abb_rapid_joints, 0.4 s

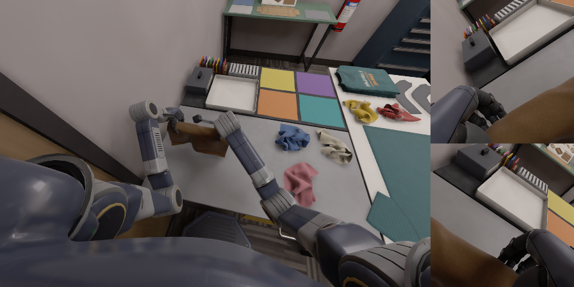R joints -22 31 -24 85 -10 -84 47, 502 78 904, 0 11 -99, 100 0 0, 47, tips 15 12 124, 21 73 125, 4 74 125, -13 67 122, -28 68 110. L joints -4 19 28 102 10 -87 -20, 502 276 904, 0 -10 -99, -100 -1 0, 48, tips 15 -12 124, 21 -76 125, 4 -75 126, -13 -67 122, -28 -70 109. Torso joints 616. Base. Head 12 58. Camera 101 16 1462, 52 11 -85, 21 -98 0
T_ROB_R: MoveAbsJ [-22.3,31.5,-24.2,85.2,-9.9,-84.0,46.7], vmax, fine, tool0;
T_ROB_R: g_MoveTo 46.5;
T_ROB_R: Set_thumb [15.0,11.7,124.2];
T_ROB_R: Set_index [21.1,72.9,125.4];
T_ROB_R: Set_middle [4.0,73.6,125.4];
T_ROB_R: Set_ring [-12.8,66.9,121.9];
T_ROB_R: Set_little [-28.1,68.1,109.6];
T_ROB_L: MoveAbsJ [-4.5,19.2,27.6,102.2,10.1,-86.7,-19.7], vmax, fine, tool0;
T_ROB_L: g_MoveTo 47.9;
T_ROB_L: Set_thumb [14.8,-12.5,124.4];
T_ROB_L: Set_index [21.1,-76.1,125.5];
T_ROB_L: Set_middle [4.3,-74.7,125.5];
T_ROB_L: Set_ring [-12.6,-67.2,121.6];
T_ROB_L: Set_little [-28.1,-69.7,109.2];
Set_torso [615.8];
Set_base [0.0,0.0,0.0];
Set_head [12.0,58.0];

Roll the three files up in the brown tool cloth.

T_ROB_R: MoveAbsJ [-22.3,31.5,-24.2,85.3,-9.9,-84.0,46.8], vmax, fine, tool0;
T_ROB_R: g_MoveTo 31.5;
T_ROB_R: Set_thumb [16.4,31.3,121.3];
T_ROB_R: Set_index [20.9,62.0,123.3];
T_ROB_R: Set_middle [4.3,66.7,123.6];
T_ROB_R: Set_ring [-12.5,66.1,121.5];
T_ROB_R: Set_little [-27.9,68.8,109.6];
T_ROB_L: MoveAbsJ [-4.5,19.1,27.6,102.3,10.2,-86.7,-19.7], vmax, fine, tool0;
T_ROB_L: g_MoveTo 33.4;
T_ROB_L: Set_thumb [16.6,-32.4,121.4];
T_ROB_L: Set_index [21.0,-63.3,123.4];
T_ROB_L: Set_middle [4.6,-67.8,123.6];
T_ROB_L: Set_ring [-12.6,-68.0,121.7];
T_ROB_L: Set_little [-28.0,-69.6,109.2];
Set_base [0.1,0.0,0.0];
Set_head [11.9,57.9];
